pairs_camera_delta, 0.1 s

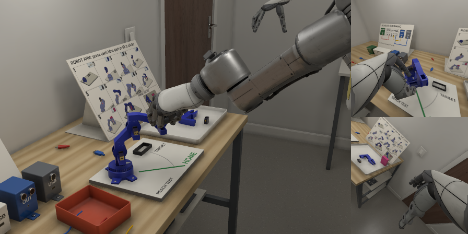R 399 -370 1617, 0 93 36, -98 -8 19, 104, tips 9 -10 133, 25 112 135, 6 113 135, -11 113 131. L -31 10 989, -20 59 78, 95 -8 30, 19, tips 15 -26 133, 16 -76 135, 7 -47 74, -12 -46 65. Camera 545, 0 -93 -36

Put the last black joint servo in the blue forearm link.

R: position x=+0 y=+0 z=+0 rotation rx=+0.0 ry=+0.0 rz=+0.0 middle middle_x=+0 middle_y=+0 middle_z=+0 | L: position x=+5 y=-41 z=-26 rotation rx=-1.5 ry=+2.1 rz=+0.2 grip=-11 thumb thumb_x=+1 thumb_y=-12 thumb_z=-2 index index_x=+2 index_y=+11 index_z=-2 middle middle_x=-1 middle_y=+0 middle_z=+5 ring ring_x=+1 ring_y=+2 ring_z=+6
